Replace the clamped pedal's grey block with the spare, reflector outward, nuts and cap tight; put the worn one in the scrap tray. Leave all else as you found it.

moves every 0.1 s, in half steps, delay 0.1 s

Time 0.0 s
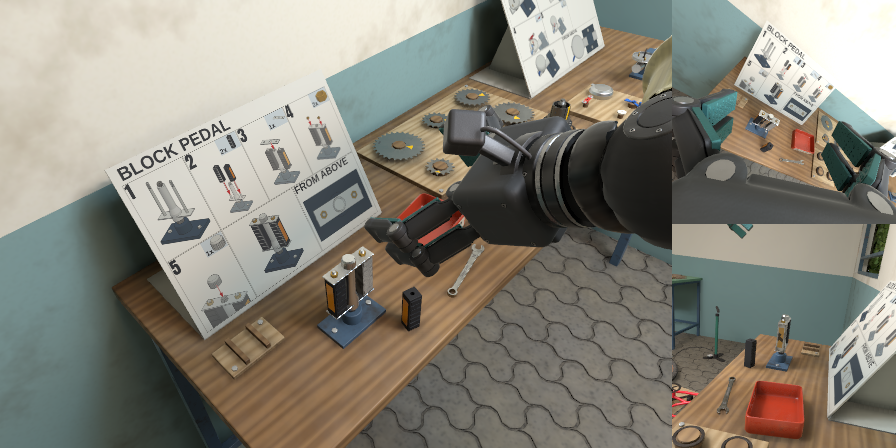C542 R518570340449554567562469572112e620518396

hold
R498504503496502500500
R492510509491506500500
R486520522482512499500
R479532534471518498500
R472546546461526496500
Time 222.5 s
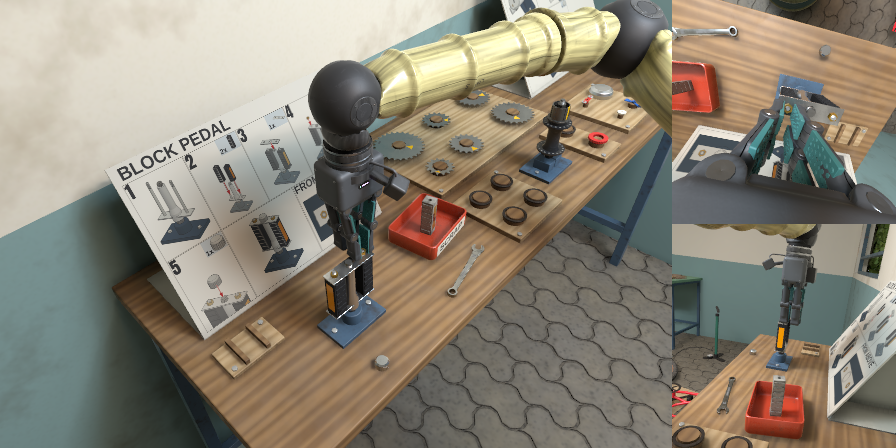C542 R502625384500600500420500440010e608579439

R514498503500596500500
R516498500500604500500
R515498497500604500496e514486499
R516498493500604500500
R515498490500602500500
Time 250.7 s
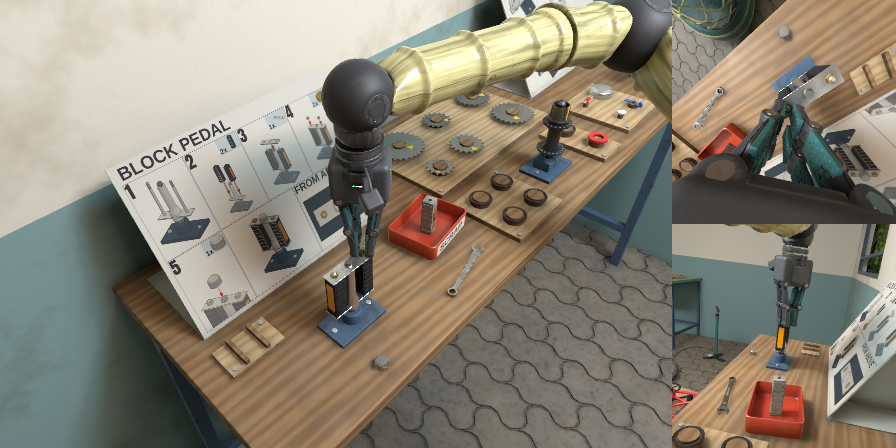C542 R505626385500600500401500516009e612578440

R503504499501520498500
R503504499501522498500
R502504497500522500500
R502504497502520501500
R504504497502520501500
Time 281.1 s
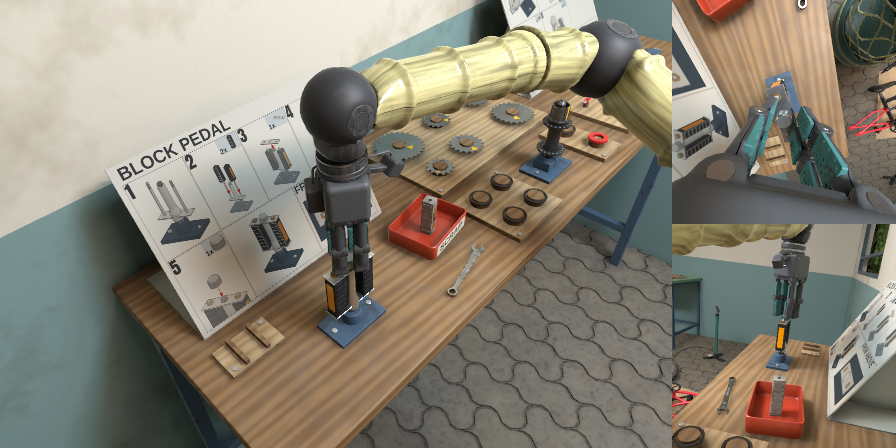C542 R499623376499600500520500402029e601587438

R501502498
hold
R501502498500502500490
R501502498500522500484
R501502498501546498500
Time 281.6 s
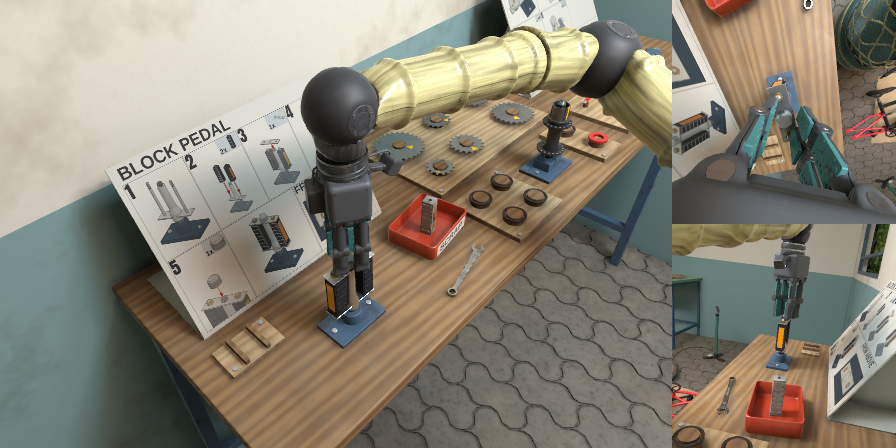C542 R499623376499600500520501402023e601587438

R500504500501574498500
R500504500500596500500
R500504500500606500492e505488498
R500504500500606500500
R500504500500608500504
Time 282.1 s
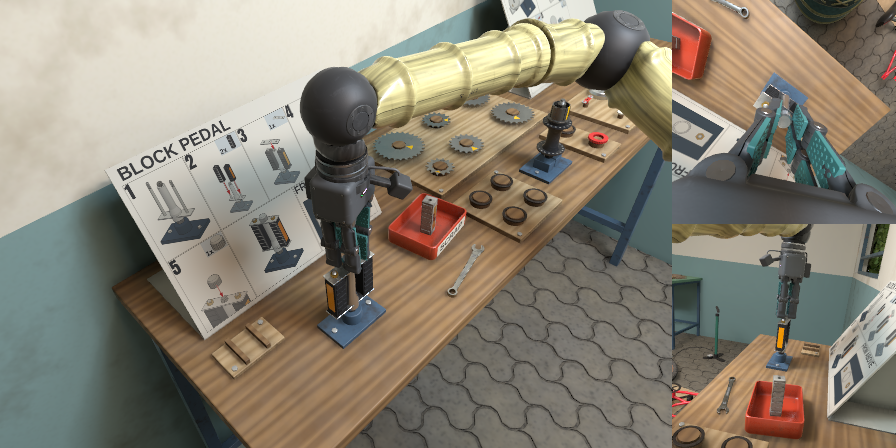C542 R499623376500600501446500416017e602583437

R501504498500608500500
R501504498500606500500
R501504498500606500500e505482496
R501504498500608500500
R501504498500606500500
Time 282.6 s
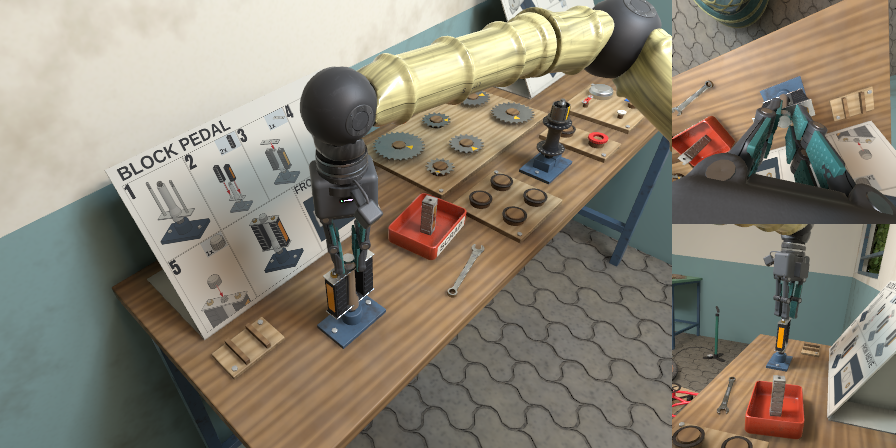C542 R499623376500600500400500498017e603577436

R501504498500606500500
R501504498500606500500e504480493
R501504498501608498500
R501504498501608498500
R501504498500608500500
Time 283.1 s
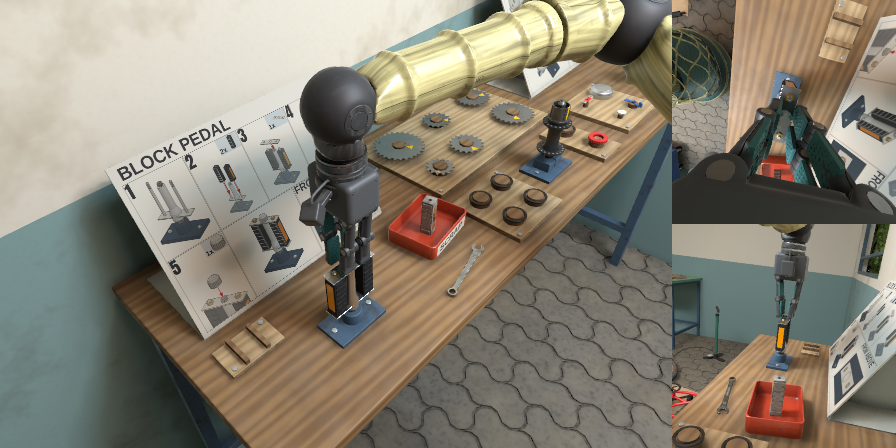C542 R499623376500600500442500582017e605571434

R501504498500606500500e505478491
R501504498500606500500
R501504498500608500500
R501504498501608498500
R501504498501608498500e503472486
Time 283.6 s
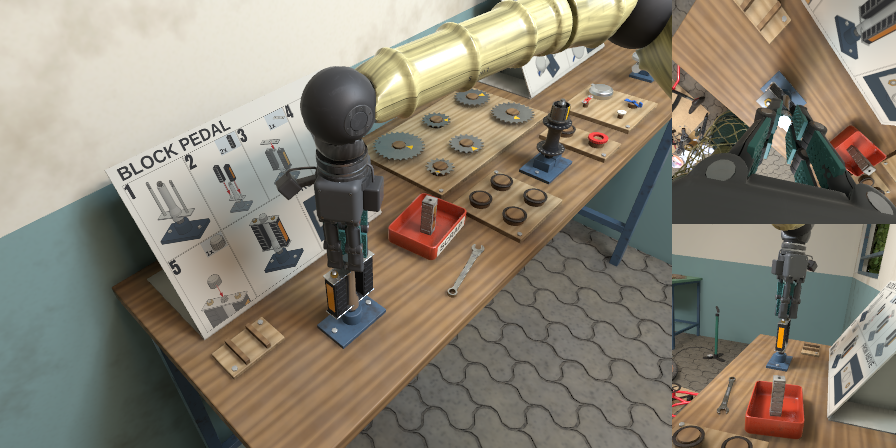C542 R499623376499600500535500594017e606564431

R501504498501608498500
R501504498502610501500
R501502498502610501500
R501502498501612498500
R501502498501612498500e503466479
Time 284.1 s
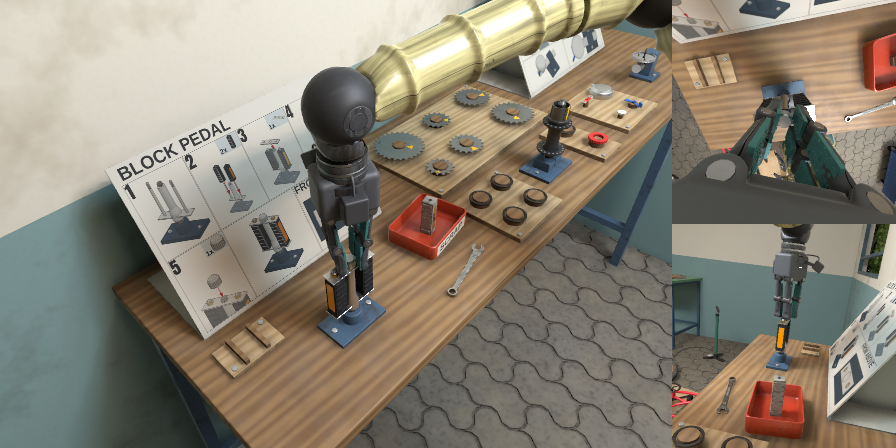C542 R499624376499600500598501521017e608555426

R501502498500610500500
R501502498500594500500
R501502498501572498500
R501502498501544498500
hold
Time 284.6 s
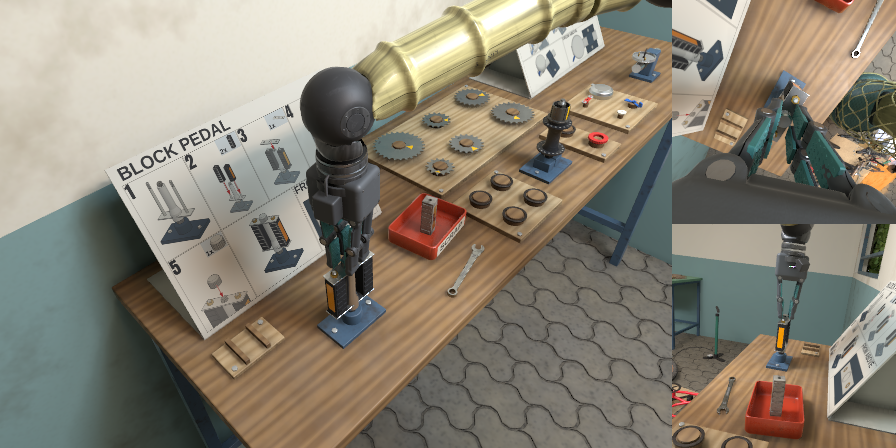C542 R499624376500600500582500443017e609547421

hold
R501500498500478500512
R501498498500450500500
R501498498500420500500
R500496500500400500500e496540528
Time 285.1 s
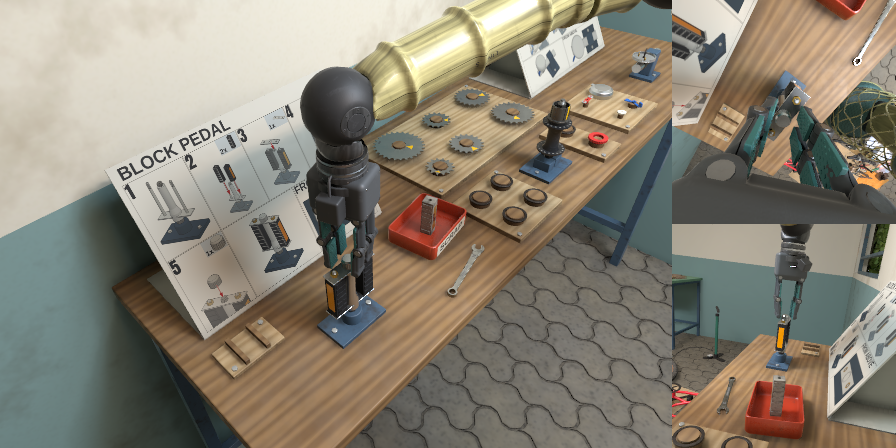C542 R499623375500600500592500461029e609547421

R500498500500392500500
R500500500498392499500
R501500498501392498500
R501500498500390500500
R499500497500390500500e494538519
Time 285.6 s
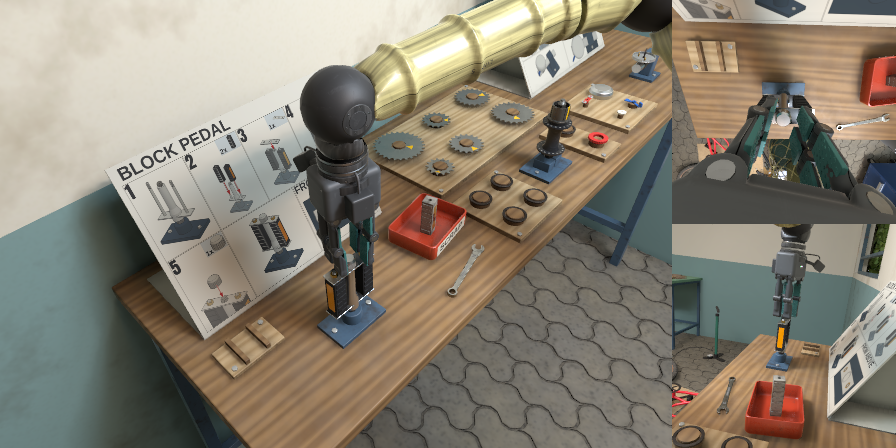C542 R500623376500600501583500556029e608557427

R500502500500394500500
R500502500498396499500
R500500500498396499500
R498498499500394500500
R498500499500394500500e491530511
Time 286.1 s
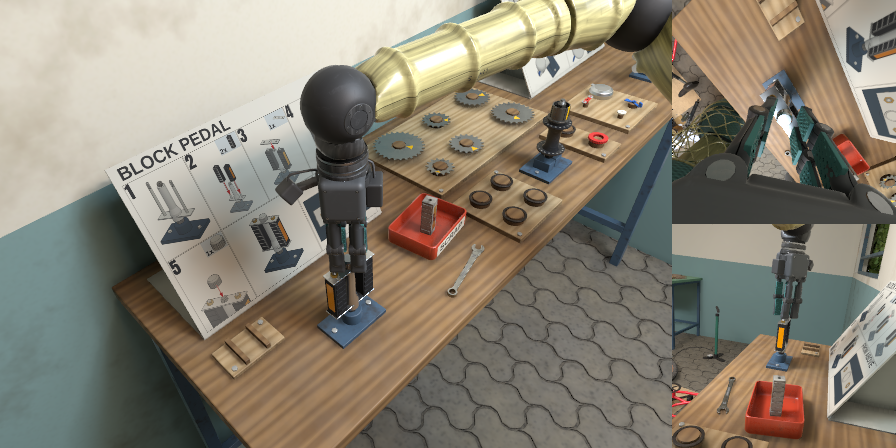C542 R500623376500600500499500600029e606565431

R501500498500396500500
R500500500500396500500
R501500498500394500500
R499500497500394500500e491528509
R498500499501396498500
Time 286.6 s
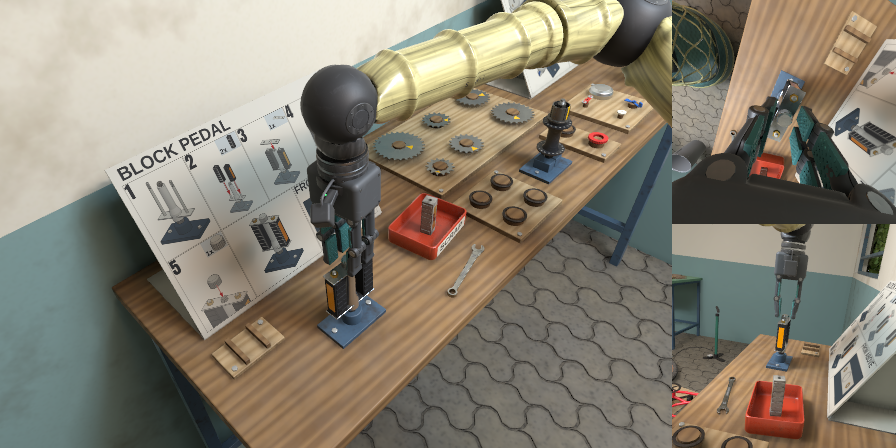C542 R500623376499600500416500554029e605572434

R500500500501396498500
R501500498500396500500
R501498498498396499500e494524506
R500500500498396499500
R498502499500396500500
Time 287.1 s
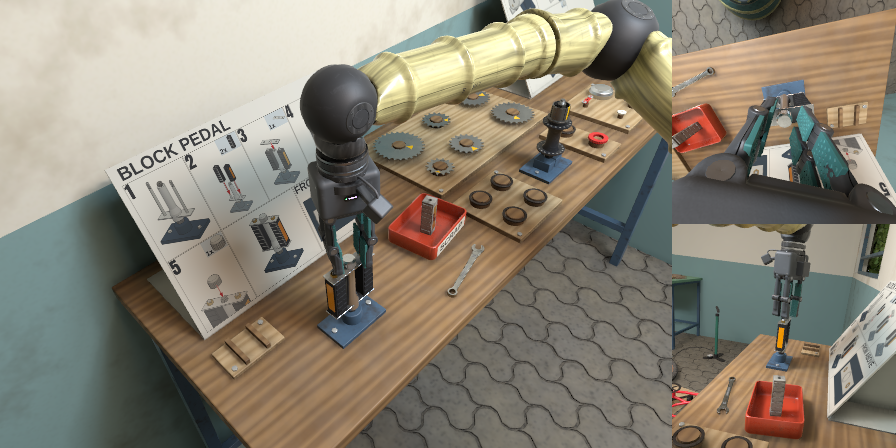C542 R500623376500600500408500461029e603578436

R500500500500396500500e493524505
R501498498500396500500
R500500500500394500500
R500502500500396500500
R501504498500412500500
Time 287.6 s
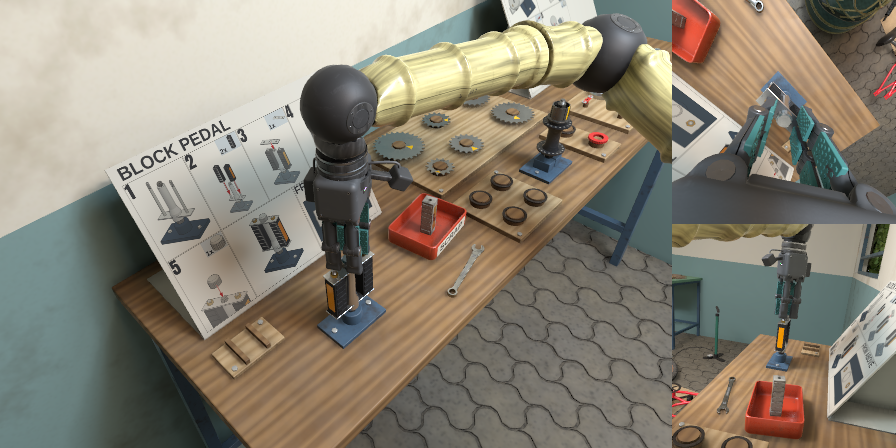C542 R499623376500600500480500402029e601584437

R499504497500434500500e494518503
R499504497501462498500
hold
hold
hold
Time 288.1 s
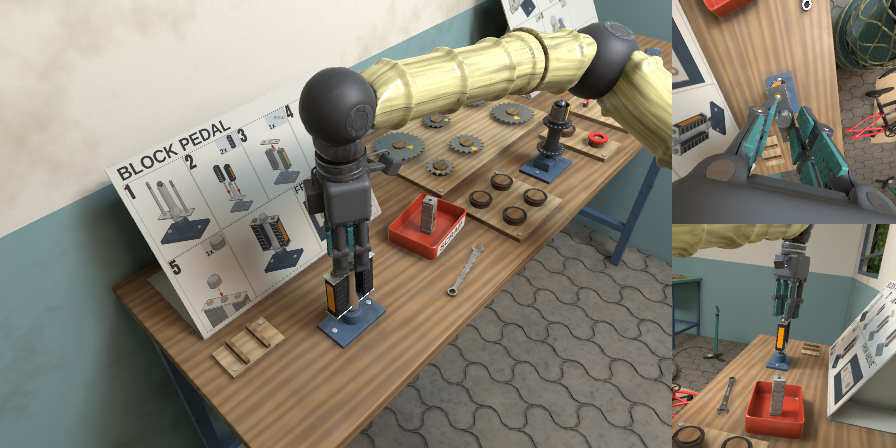C542 R499623376500600500521500402029e600587438

R502502501500524500484
R502502501500550500500
R500504500500578500500
R498504499500596500500
R498504499500606500500e502488497
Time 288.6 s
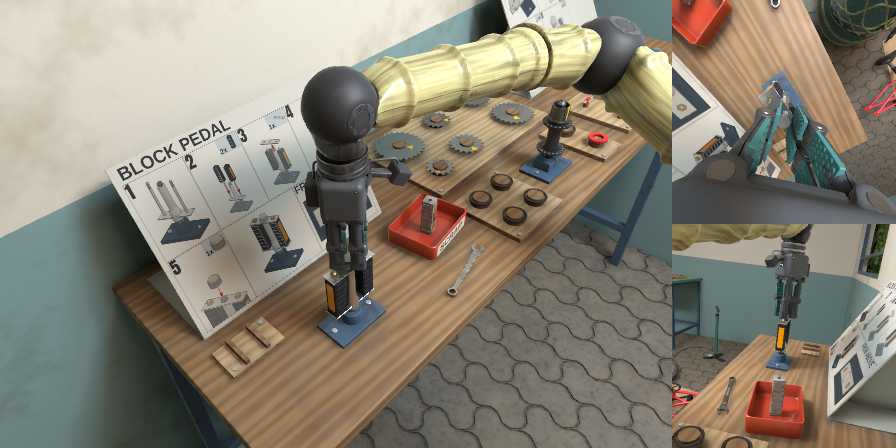C542 R500623376500600500488500401018e601585438

R500504500501610498493
R500504500501610498504
R500504500500608500500
R500504500500608500500
R500504500500608500500
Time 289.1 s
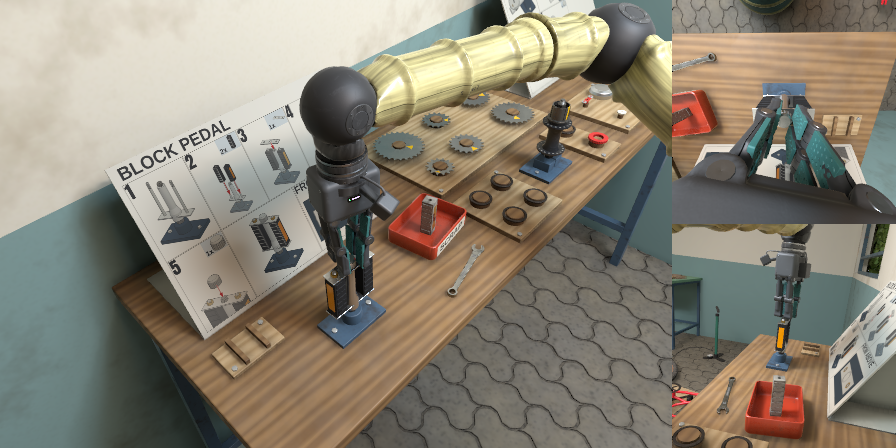C542 R499623376500600500407500464017e602580436

R500504500500608500500e505484496
R503504499503610499500
R503504499501608498500
R503504499500608500500
R503504499500608500500
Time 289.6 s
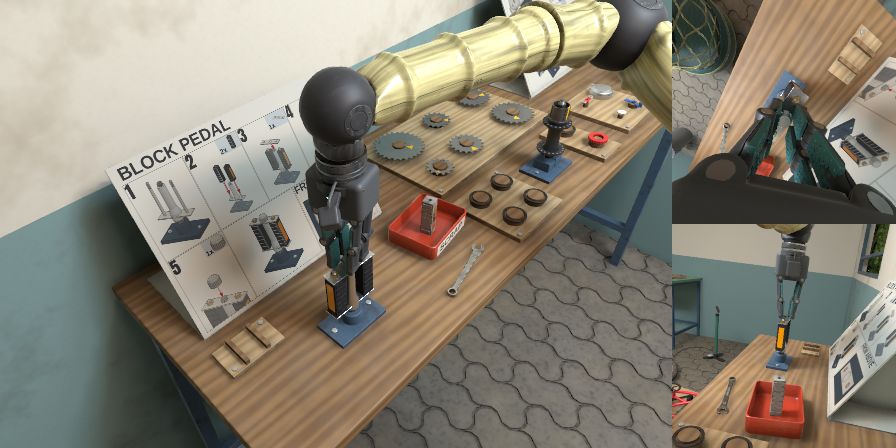C542 R499623376500600500419500558017e604574435

R503504499501610498500e505478491
R503504499501608498500
R503504499501608498500
R503504499500602500500
R503504499500584500500
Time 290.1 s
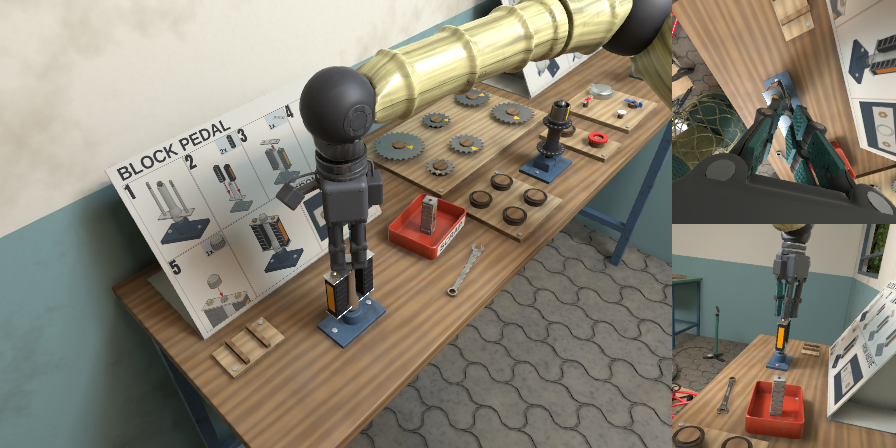C542 R499623376500600500504500600017e606567432

R503504499501560498500e500488496
R503504499501532498500
hold
hold
R500500500500500500500
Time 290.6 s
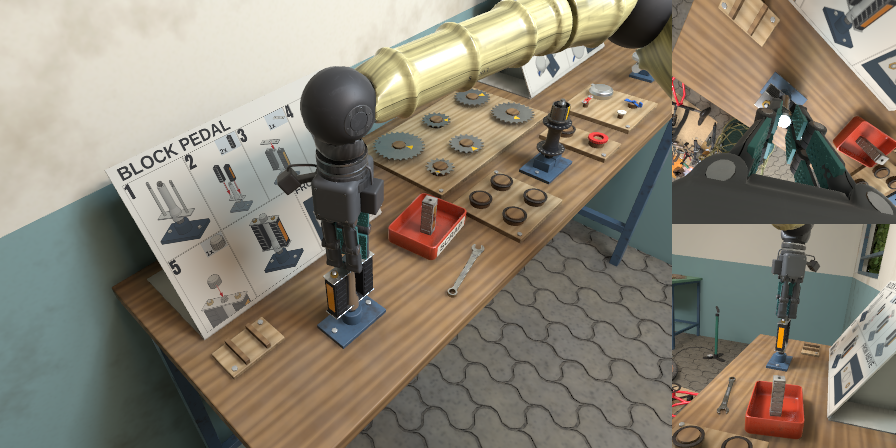C542 R499623376499600500539500592017e606564431

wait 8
R500500500500500500510
R501502498500500500507
R501504498501500498500
hold
hold
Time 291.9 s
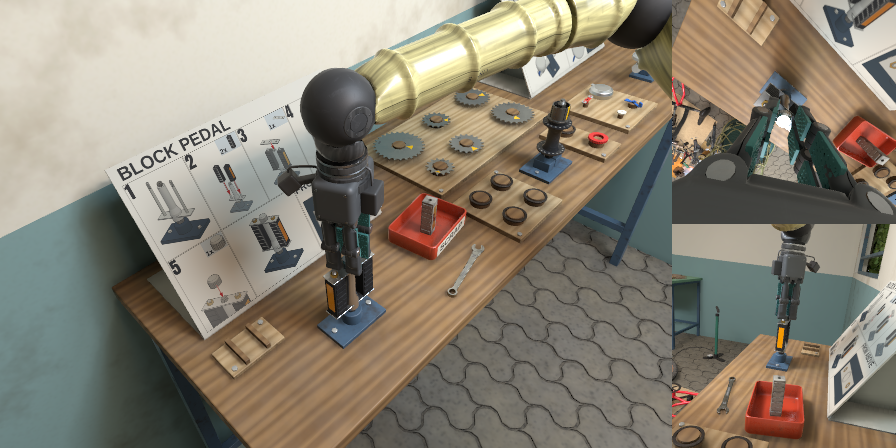C542 R499624376500600500539500592024e606564431

R501502498
R500506500
hold
hold
R500502500500504500485
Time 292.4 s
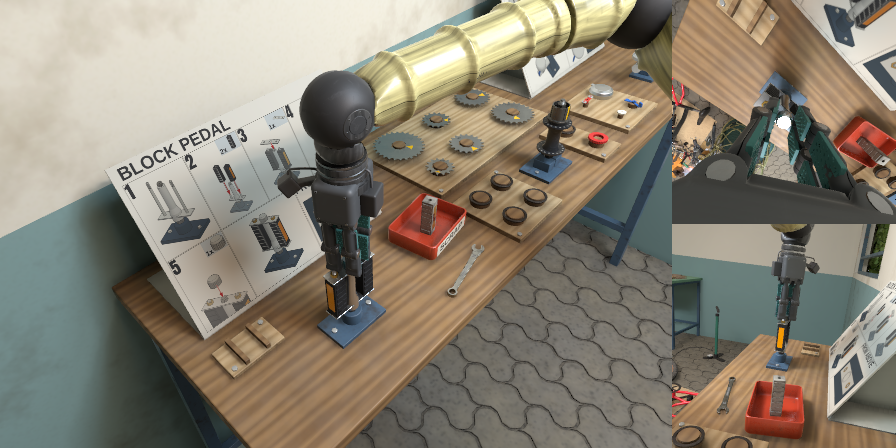C542 R499624376500600500539500592024e606564431

R500502500500510500500
R501500498500520500500
R501500498500528500500
R501500498500500500500
hold
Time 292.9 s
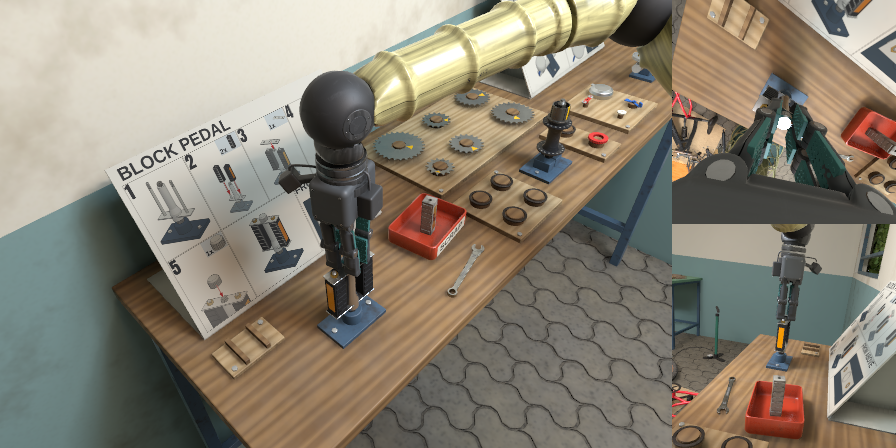C542 R499625376500600500551500586017e606563430

hold
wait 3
R501500498500502500500
R501498498500514500500
R501498498500526500500
R501498498500532500500
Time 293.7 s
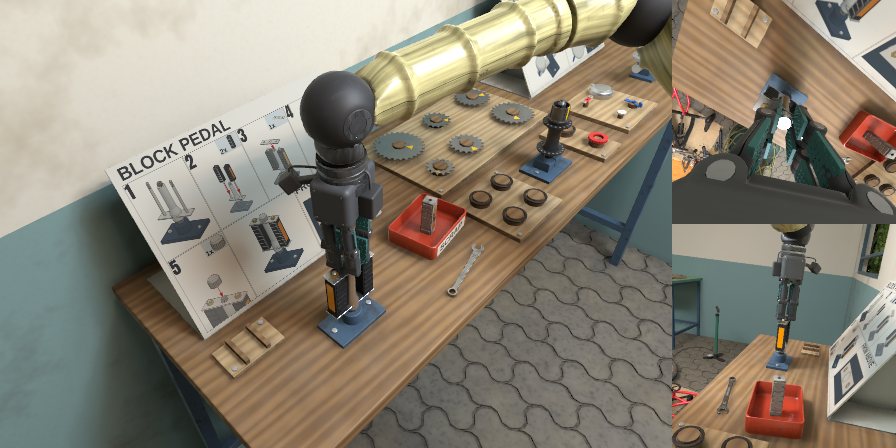C542 R499625376500600500547500588017e606563430

R501496498500532500500
R501496498500522500500
hold
hold
R501496498500504500510
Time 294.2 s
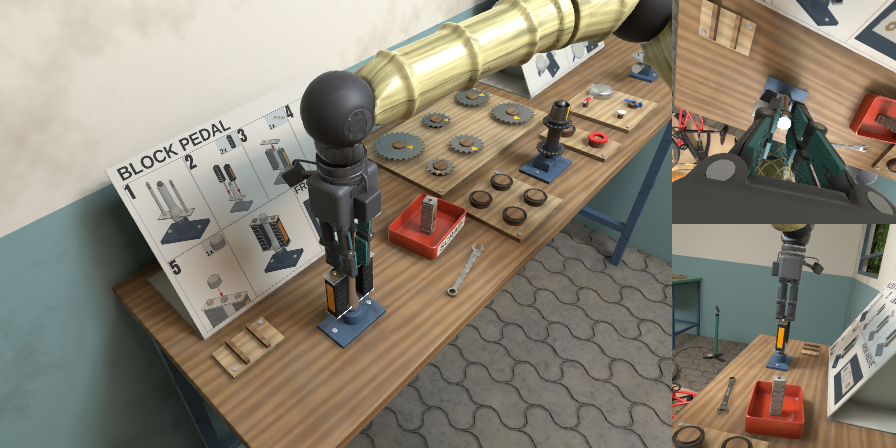C542 R499625376500600500565500576018e607561430

R501494498500504500506
R501488498
R501486498
R500484500
R500482500
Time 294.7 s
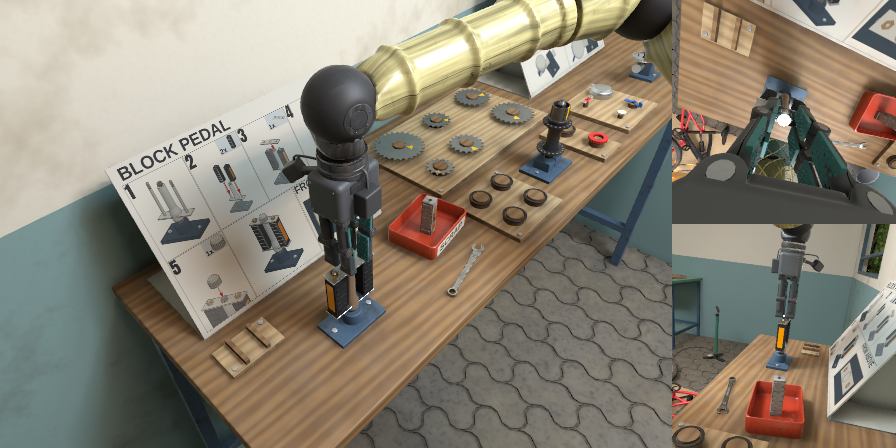C542 R500623376500600500566500575024e607560429

hold
hold
hold
R505490498505496503540
R512478495509490509540
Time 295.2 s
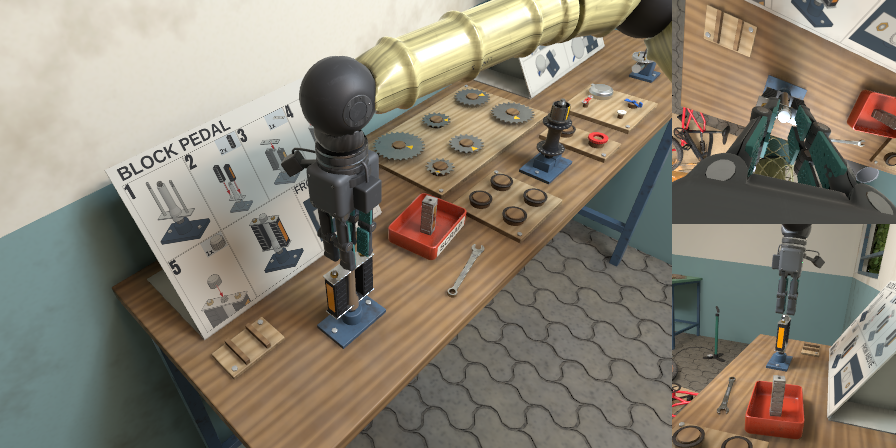C542 R500620376500600500567500575024e607559429

R524462490516480520540
R529452489522472531540e558486514
R535444487526466540538
R535444487524464543500
R532448488520468539500
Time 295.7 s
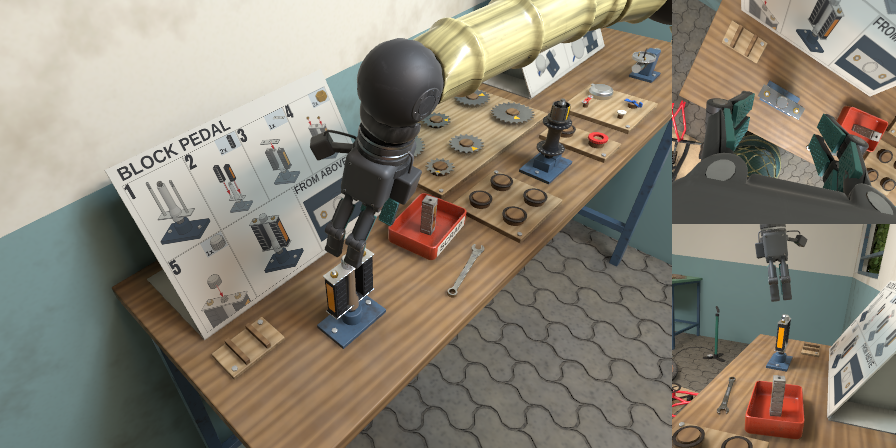C542 R506611374477596513550500586091e620556432

R527458488515476531500
R518470492509484521500
R513480493504490514500
R506488497
hold
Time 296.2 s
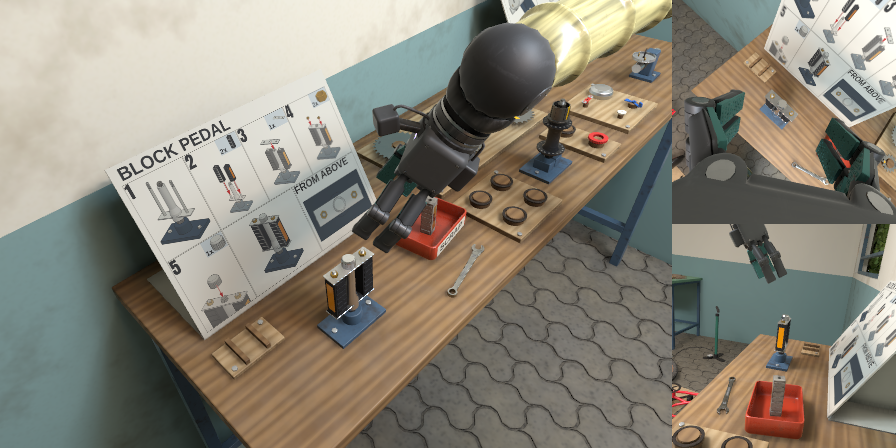C542 R512600371449585517532500595100e635557436

R498500499500500500500
hold
hold
hold
hold
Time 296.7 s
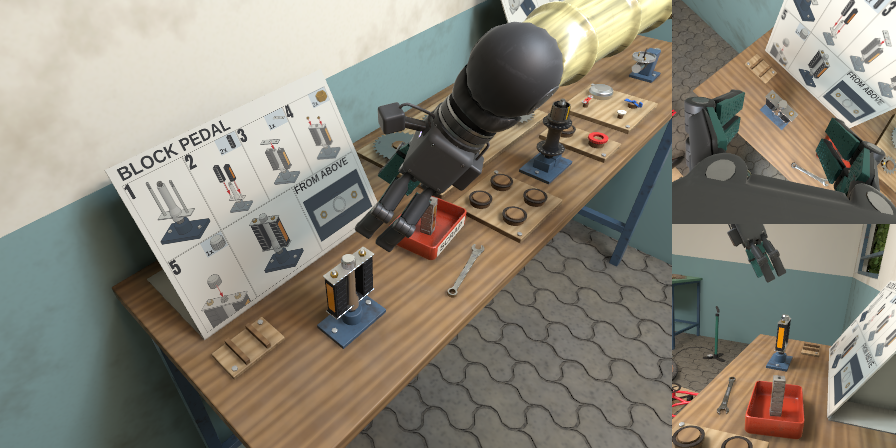C542 R513600371449584517531500595100e636557437

hold
hold
hold
hold
hold
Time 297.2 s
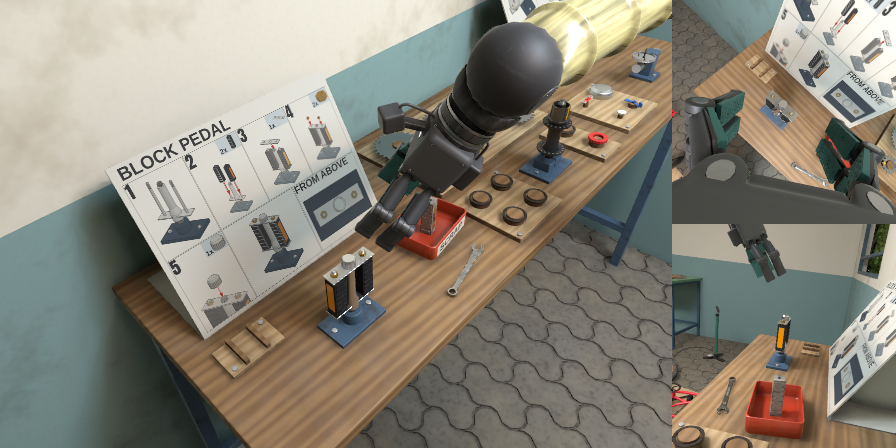C542 R513600371449584517531500595100e636558437

done
